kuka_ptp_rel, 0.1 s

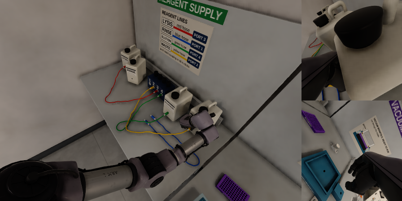R joints -15 25 135 0 -70 0, 416 -380 1013, 24 -37 -90, 96 20 18, 23, tips 15 28 124, 22 66 126, 5 66 125, -11 40 66, -27 37 59. L joints 41 -7 50 -31 -84 95, 650 275 913, 15 -20 -97, -8 -98 19, 8, tips 13 -36 124, 21 -59 125, 5 -59 125, -12 -43 55, -28 -40 51. Torso joints 527. Base. Head 54 48. Camera 205 64 1638, 39 54 -74, 81 -59 0

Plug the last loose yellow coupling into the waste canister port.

R: GRIP(23.0)
L: PTP_REL {A1 -0.60, A2 0.00, A3 1.01, A4 -0.01, A5 -0.33, A6 -0.27}
L: GRIP(0.0)
